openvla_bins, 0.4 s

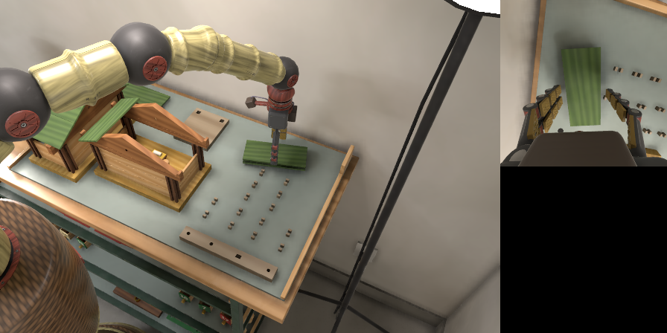R 79 -58 1288, 0 63 77, -17 76 -63, 94. Base. Camera 1025, 0 -63 -77

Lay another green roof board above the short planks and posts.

128 127 130 128 128 128 182 128 128 128
